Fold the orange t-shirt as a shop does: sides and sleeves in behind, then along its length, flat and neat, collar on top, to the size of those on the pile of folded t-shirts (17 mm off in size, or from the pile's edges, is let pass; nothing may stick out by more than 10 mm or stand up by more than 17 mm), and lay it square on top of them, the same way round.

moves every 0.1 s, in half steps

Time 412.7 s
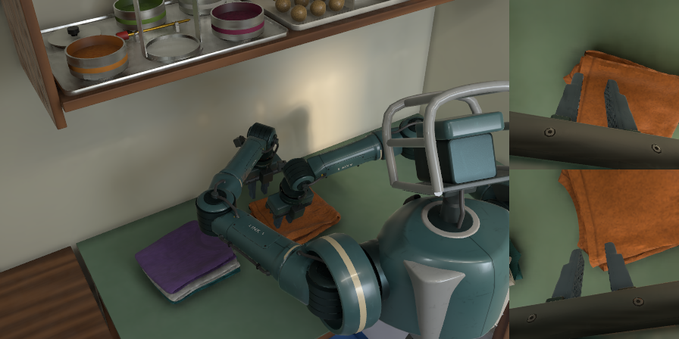C536 R511752529484594529587500549027e592690532 L494752559492598515587500549027e474698480

hold
hold
R502504500 L500504500
R504508501 L502508500
R506514501 L504516501
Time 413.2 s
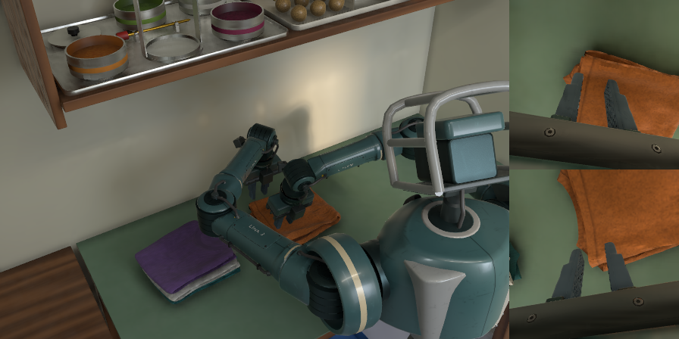C536 R511753529484594529587500549027e592691532 L494753559492598515587500549027e474699480

R506520501 L503520503
R508526500 L503526503
R508528500 L503528503
R508528500 L504530501
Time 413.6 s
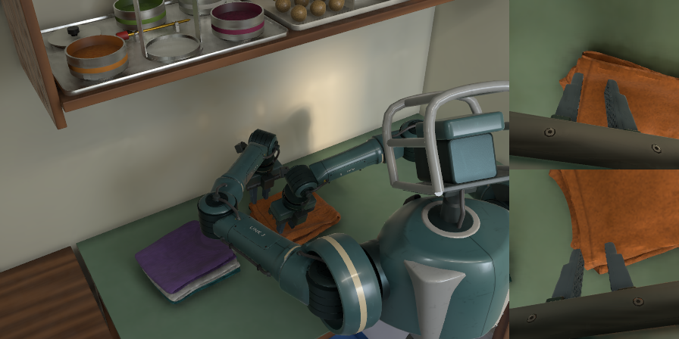C536 R513758529484594529587500549027e593693533 L495758560492599515587500549027e474701481

R508528500 L504528501
R506528500 L504528499
R504524499 L502524499
R502516499 L502518500
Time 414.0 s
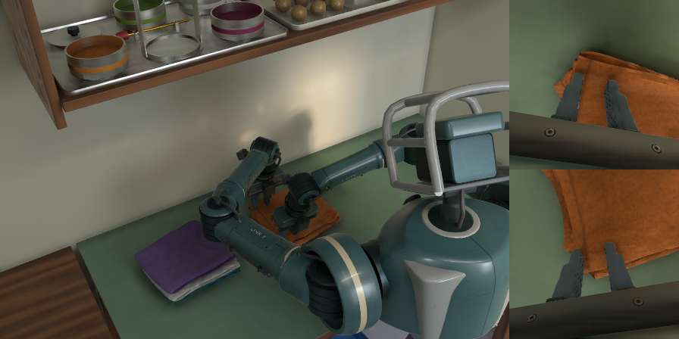C536 R514764529484594529587500549027e594696533 L495764559492599515587500549027e475704481

R502510499 L500510500
R502506500 L500504500
hold
hold
hold
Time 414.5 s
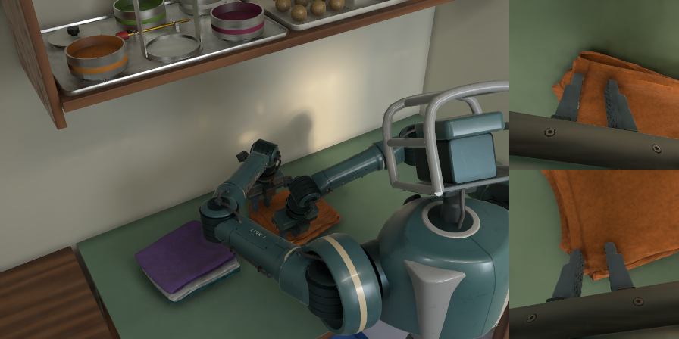C536 R514765529484594529587500549027e594697533 L495765560492598515587500549027e475705481

hold
L500502500
R500506502 L500508502
R497512503 L500512502
R497514503 L498514501
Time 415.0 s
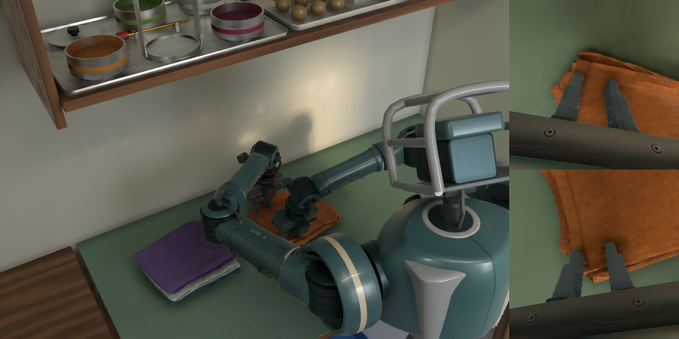C536 R514767529484595529587500549027e593697533 L495767560492599515587500549027e475705481

R497510503 L498512501
R499506504 L500510502
R500504502
hold
R500504502500500500495 L500506502500500500494
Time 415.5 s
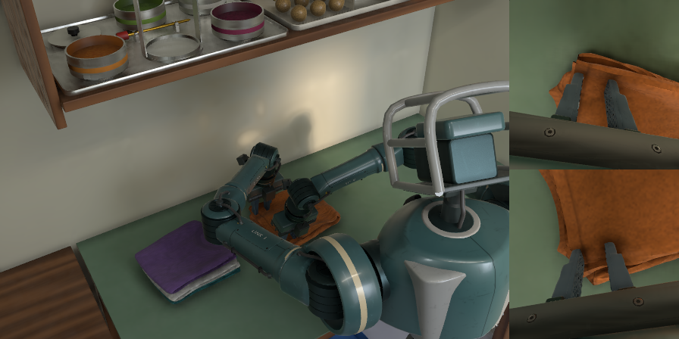C536 R514768529484594529587500549027e593698533 L495768560492598515587500549027e475706481

R498504501 L498506501
R496504501500500500490 L494504499500500500494
R494504499 L493506496
R494504499500500500490 L495506497500500500496
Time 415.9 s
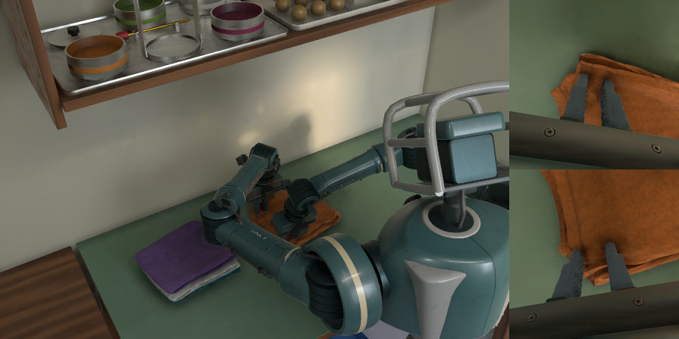C536 R514768529484594529587500549024e593698533 L495768560492598516587499548016e475706481

R492504498500500500490 L493506496
R492504498500500500491 L492506498498500501496
R493504496 L492508498
R495504497498500500497 L495506497500500500497
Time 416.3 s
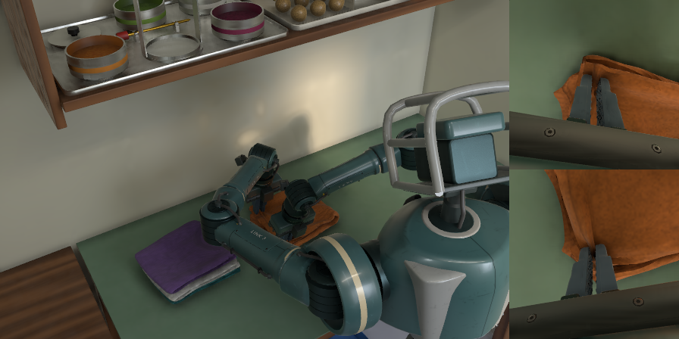C536 R512768529484594529587499549006e591698532 L494768559492598515587500548008e475706481

R494504499 L493506496
R494506499 L493508496
R497504497500500502500
R497504497
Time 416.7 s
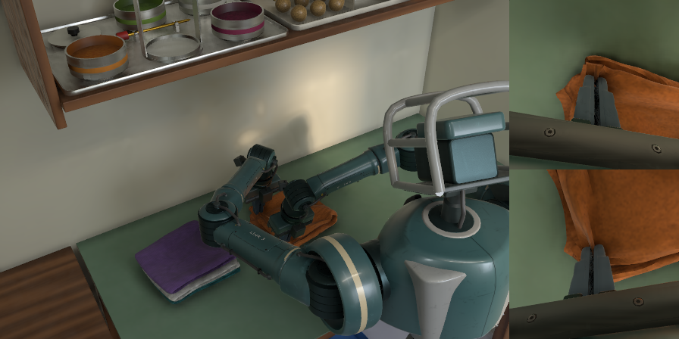C536 R512768529484595529587500549002e591699532 L493768559492598516587499548002e474706480

R496506499
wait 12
L494510499
hold
L497508497
hold
hold
hold
hold
hold
hold
hold
hold
hold
hold
hold
R498506500
hold
hold
hold
hold
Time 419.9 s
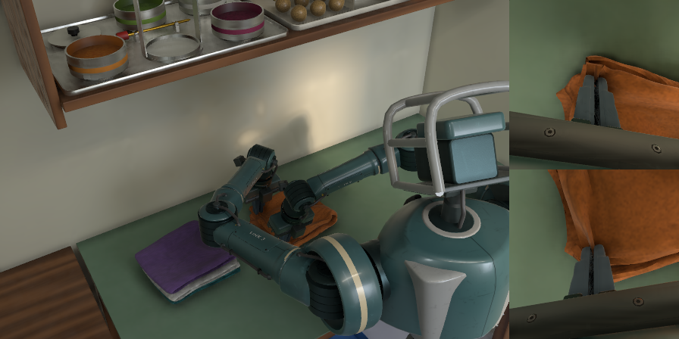C536 R512768529484594529587500549002e591699532 L493768559492598516587499549002e474706480

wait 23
R498504500 L496506499
R498500500 L496502499
R500492500 L498494500
R502484500 L500486500
R503474503 L506476501
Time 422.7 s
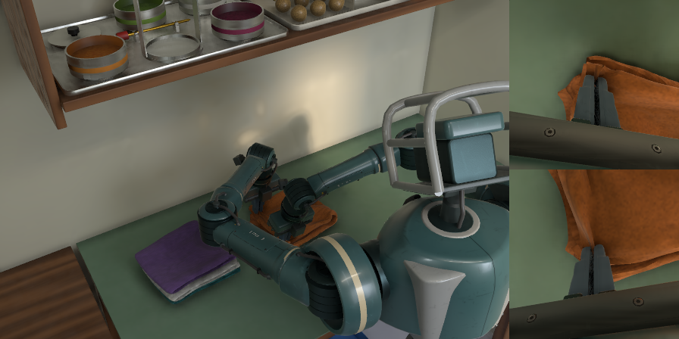C536 R512767529484595528587500549002e591698532 L493767559492598516587500549002e474705480

R507468504 L509468504
R511464507 L513464507498500501500
R517464508 L517464508
R522464512 L522462510
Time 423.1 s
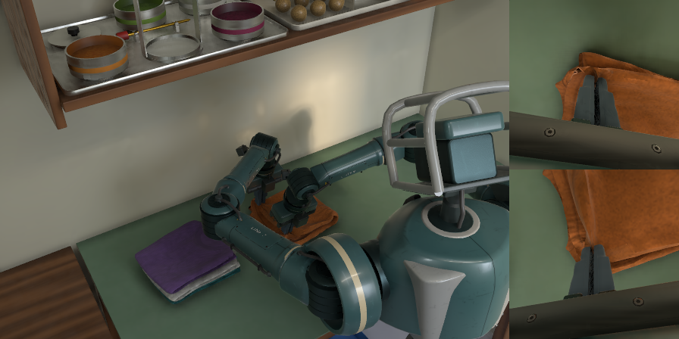C536 R514759530484594528587500549002e594694534 L496760560491599515587501549002e476702482

R526466513 L526464513
R529466515 L531466516
R532472514 L535470517
R533476516 L535476517
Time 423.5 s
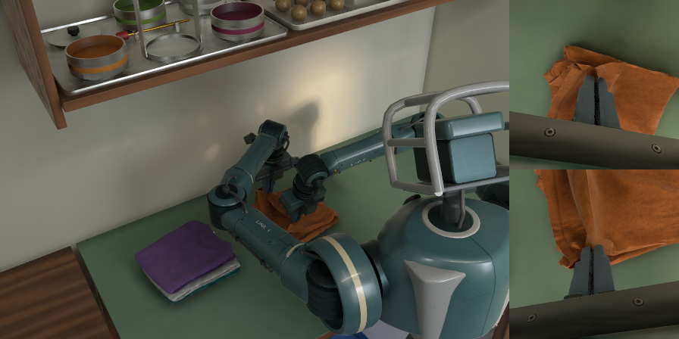C536 R520752533484595528587500549002e601689537 L502753564491599514587501549002e480699486

R533478516 L535480517
R534482519 L535482517
R537484517 L537484517
R535488517 L535488517
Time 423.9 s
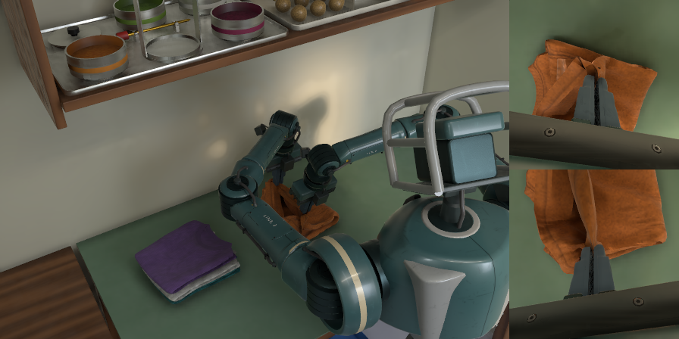C536 R527748537484594528587500549002e608687539 L509749568491599514587501549002e486697490

R531490516 L531492516500498500500
R524494512 L526494513
R520496511 L522496512
R513500507 L515498508
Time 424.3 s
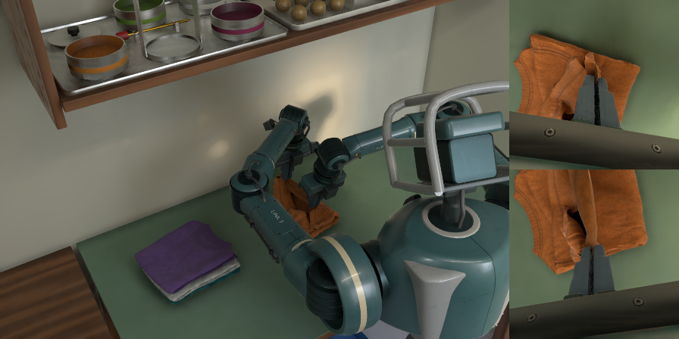C536 R533746540484595528587500549002e614686541 L515747571491599514587501550002e492696493

R509500504500500498500 L509500504
R504500501
hold
hold
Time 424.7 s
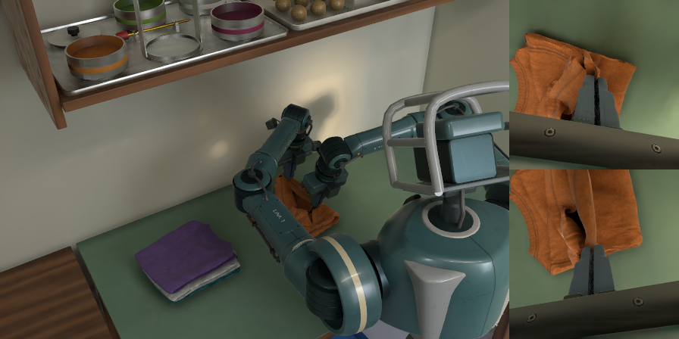C536 R534746541485595528587500549002e615686541 L516747571491599514587501549002e493696494

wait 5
B500499500
B500495500
B501489500
B502482500
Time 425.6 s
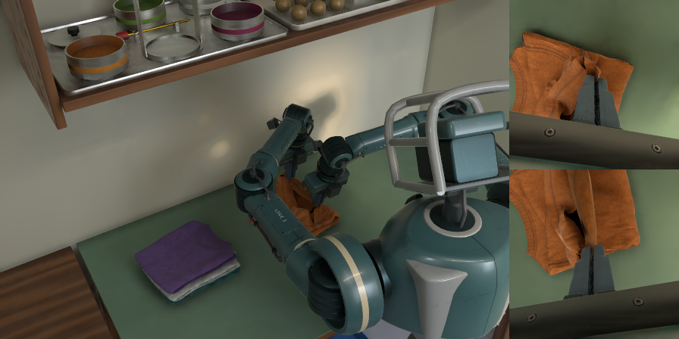C536 R535746541485595529587499549002e617686542 L518747572491599514587500549002e495696495

B503476499
B503472499
B503469499
B503466499
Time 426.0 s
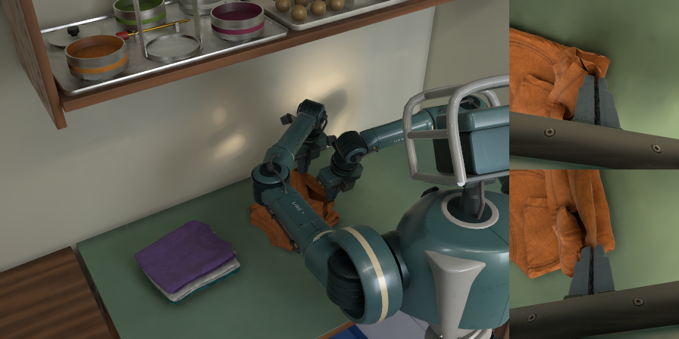C536 R546746547485595529587499549002e627686547 L528747578491599514587500549002e505696500

B503464499
B503464499
B503465499
B503467499
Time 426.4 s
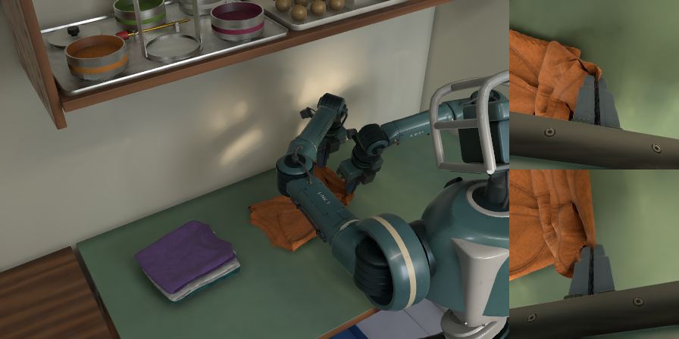C536 R560746554485595529588500548002e641686554 L542747585491599514587501549002e519696507

L500500500498500500500 B503470499
B503474500
B502480500
B501485500
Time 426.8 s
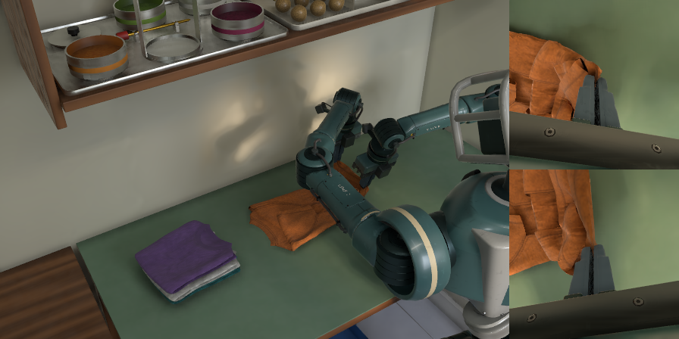C536 R570746559485595529588500548002e651686559 L553747590491599513587501549002e530696513

B501491499
hold
L498500501
hold
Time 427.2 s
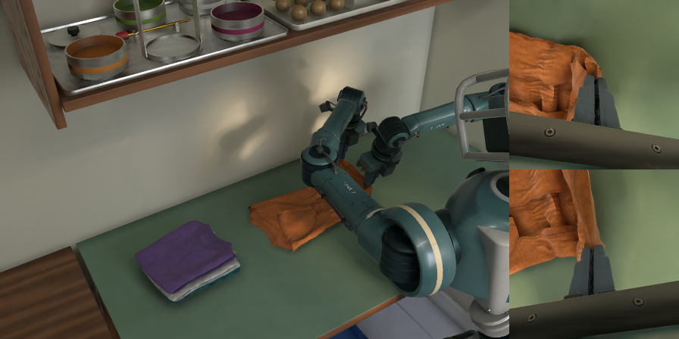C536 R572746560485595529588500548002e654686560 L555747591491599513587501549002e532696514

hold
hold
L500500500
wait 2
R502500500 L502500500
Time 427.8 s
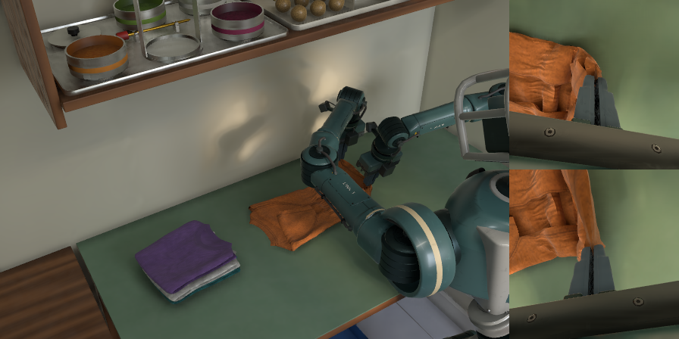C536 R572746560485595529588500548002e654686560 L555747591491599514587501549002e532696514

R505502503 L505502503
R513504507 L513504507
R518506511500500502500 L518506511501500502500
R523508514 L524508512
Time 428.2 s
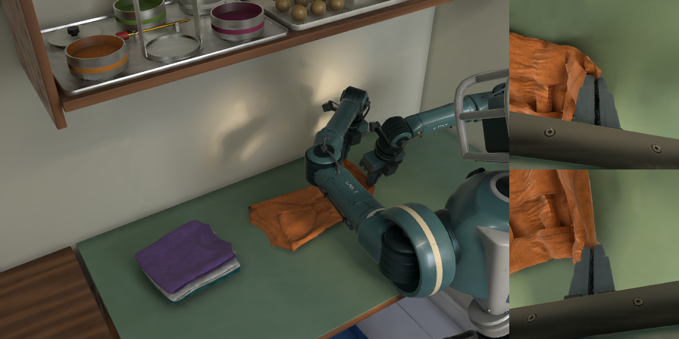C536 R575747562484594528588500548002e656686561 L558748593490599514587501549002e534696515

R527512515501500502500 L527510515501500502500
R529516517501500504500 L531514516501500504500
R531518518 L531516516503500505500
R531520518499500504500 L531518516
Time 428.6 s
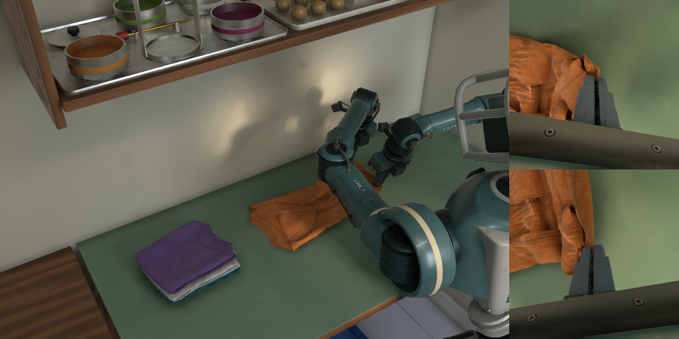C536 R581751566482594529588502548002e664688562 L564751597488598515587503549002e542697518

R529520517501500504500 L529520515501500502500
R527522515 L527522515501500504500
R528524513501500502500 L525524515503500505500
R526528513501500504500 L525526515
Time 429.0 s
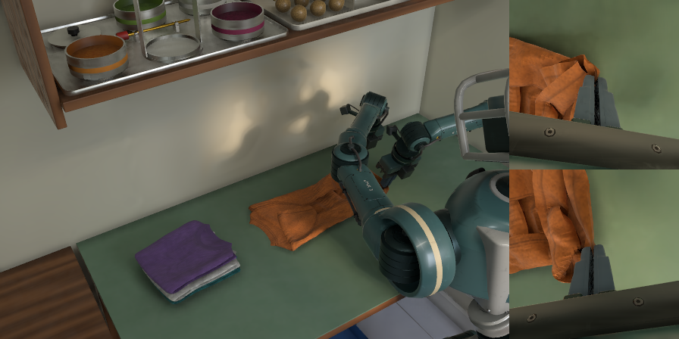C536 R587756569479593529587504548002e671691563 L569756600485598516587505549002e550699520

R523530514 L524528512503500503500
R520530511500498502500 L522530510
R518528511501498502500 L518530509501500502500
R515524508501500504500 L514524510501500502500
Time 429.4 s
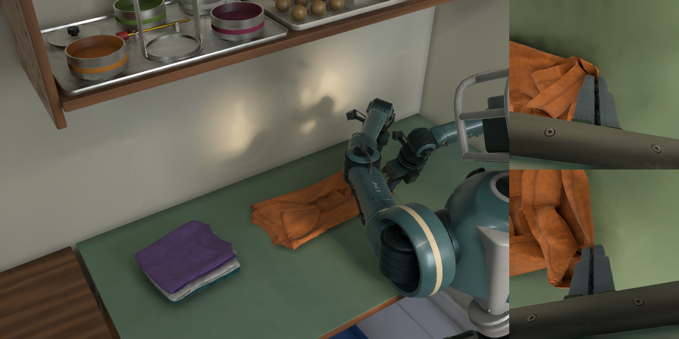C536 R591762572477593530587506549002e676694563 L574762602484597517587506549002e558702521

R511522505 L511520507501500502500
R505514503 L505514503
R503508503 L503508503
hold
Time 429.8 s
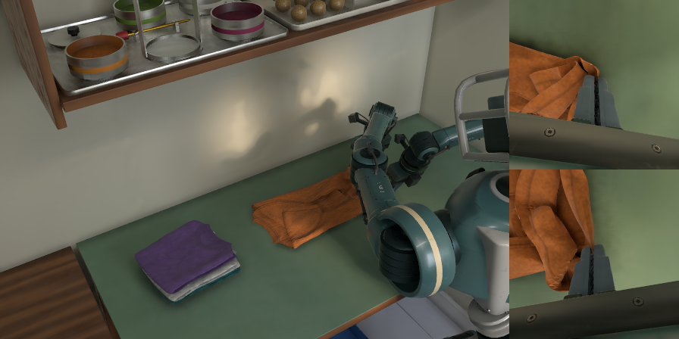C536 R592765572476592530587507549002e678696563 L575765603483597518587507549002e562704522

hold
hold
L500500500
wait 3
R502504500500500498507 L504504501500502500507
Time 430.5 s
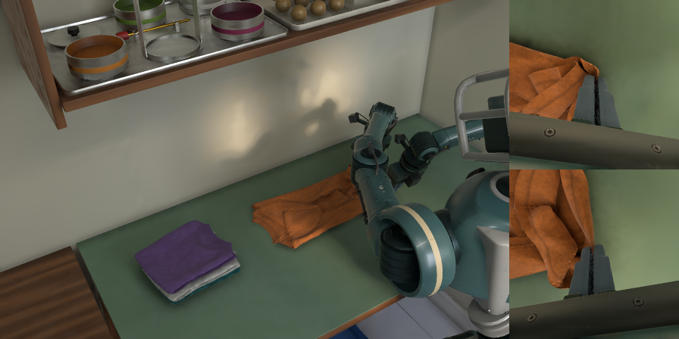C536 R593765572476593530587507549003e678696563 L575765603483597518587506549003e563704522

R505506503501500496513 L506506501502502499512
R507508504501500496500 L507508504
R507506504503500497500 L505506503503500497500
R511506505503500495500 L511506505503500495500
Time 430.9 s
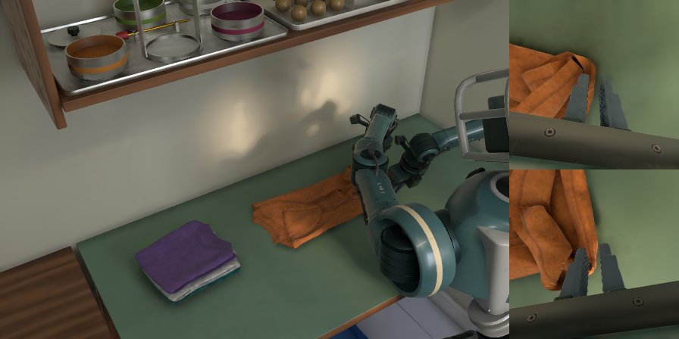C536 R594766573479593531587504549015e678697563 L576766604485597520588504548014e563705521

R513504507504500491500 L511504507504500491500
R517500508505500489500 L517500508505500489500
R517496508507500489500 L518496509505500489500
R517494508507500489500 L518494509507500487500
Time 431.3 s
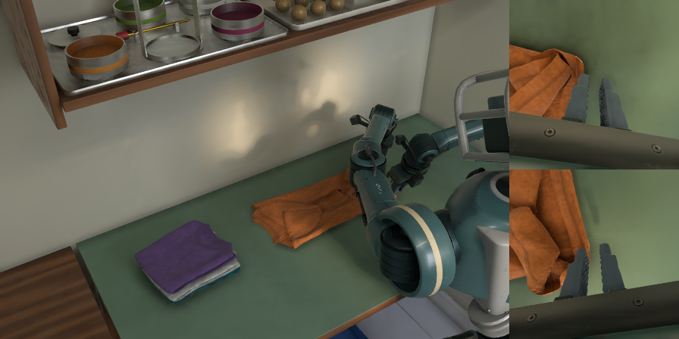C536 R597766575486593535587495549015e677695563 L580766605492597523587496548014e562705521

R516490510507500487500 L516490510507500487500
R515482508505500489500 L513482507505500489500
R511472505504500491500 L511470505504500491500
R506458501503500495500 L504458501
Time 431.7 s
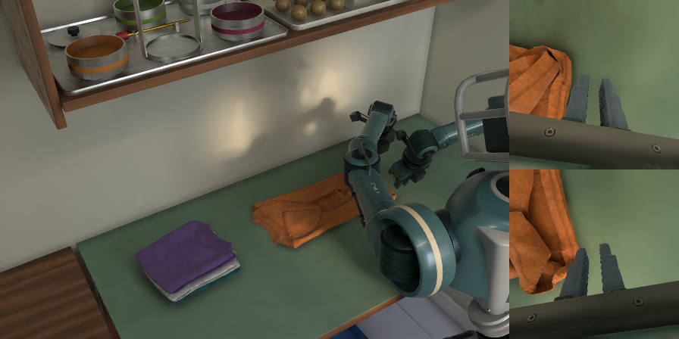C536 R600761576492592539586487549015e676692563 L582761607499596528587487548014e558704521

R497450497 L497450497
R487444493499500504500 L487444493499500504500
R476444488496500507500 L478444488496500507500
R471448485494500509500 L471448485494500509500
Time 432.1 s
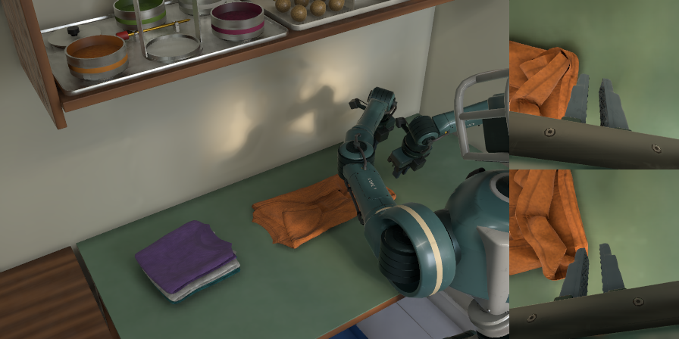C536 R597750575490592537587490549015e676687563 L579750605496596526587490548014e554698521

R467456484493500511500 L467458484493500511500
R471468485493500511500 L471470485493500511500
R478480488496500509500 L478480488496500509500
R489492493 L489490493497500505500
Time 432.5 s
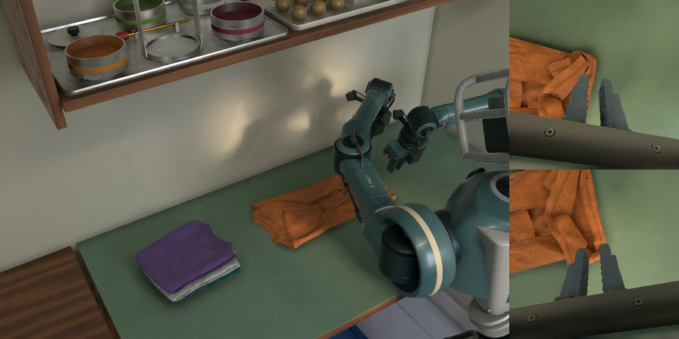C536 R591744572483593534587498549015e675685562 L574744602490597522587498548014e552694520

R496498499500500502500 L496496499
hold
hold
R496502499 L497502497
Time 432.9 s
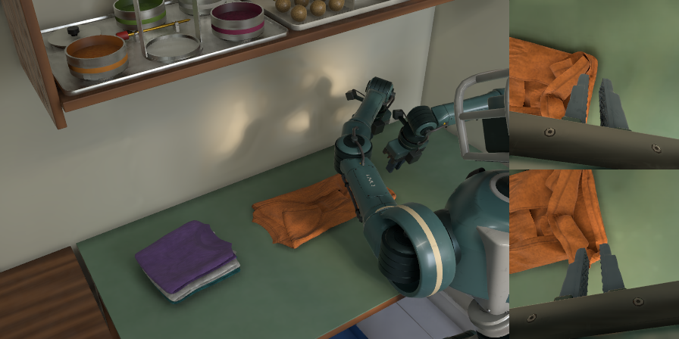C536 R591743572483593533587498549015e675685562 L574743602490597522587499548014e552693521

R491504496500500500497 L491504494
R481506493 L483508487
R473510491500500498497 L478510482502500500497
R464516487 L468516478502500499500
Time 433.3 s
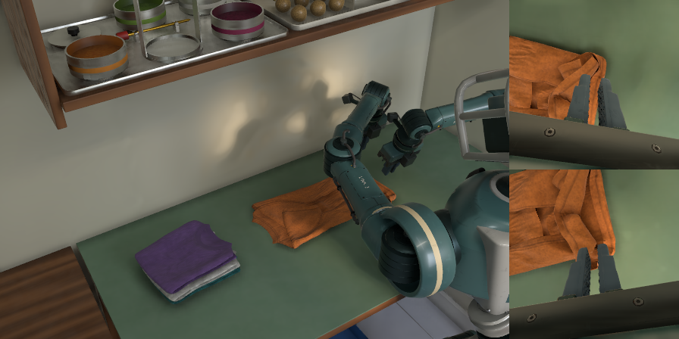C536 R587745570484593534587498549011e671685563 L570745599489597523587498548011e546694519

R456520485 L463520474
R452524484500500498500 L460526471
R453526482502500499497 L460528470500500498497
R455528483502500499500e448504493 L460530471501500496500
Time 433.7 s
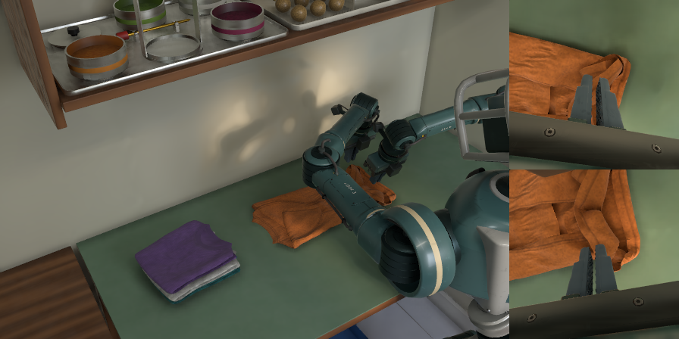C536 R577750566485593534587496549006e660688562 L562750593491597524587497548007e533697515

R453532482e449508491 L460530471
R453534482500500498500e443520490 L460534471500500498500
R455538483500500498494e445522488 L461538474500500498493
R464538487e461520490 L470540480
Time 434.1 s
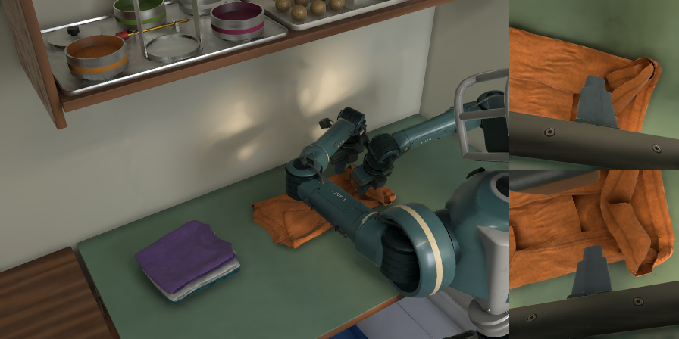C536 R568758562486593535587494549000e648691559 L554758587492597524587495548000e522700509

R479540493502500499500e473524493 L483542487500500498500
R496536499e488518497 L497534497500500498500
R505532503e500512500 L506530501
R509522504e505512503 L509524504
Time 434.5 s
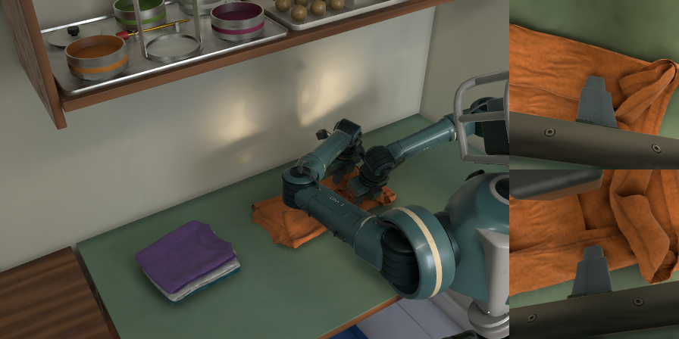C536 R567765562487592536587493548000e644695558 L553765586493597524587494548000e520705507

R509512504 L507512506
R506506501 L505506503
R505506503 L505506503
R509500506 L509498506
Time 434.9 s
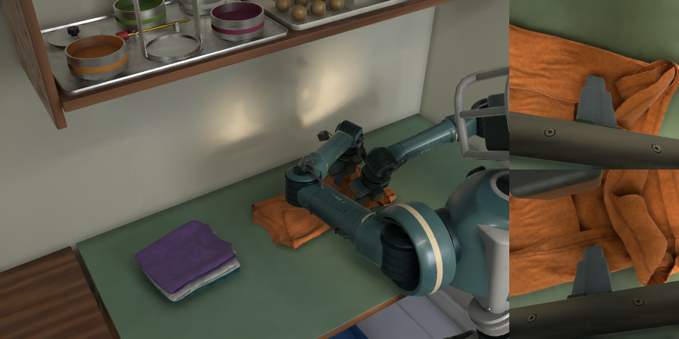C536 R568767563487592536587493548000e646696559 L554767587493597524587494549000e522705508

R515500508 L515498508
R518500509 L520500509
R522500512 L522502512
R525500515 L528502513
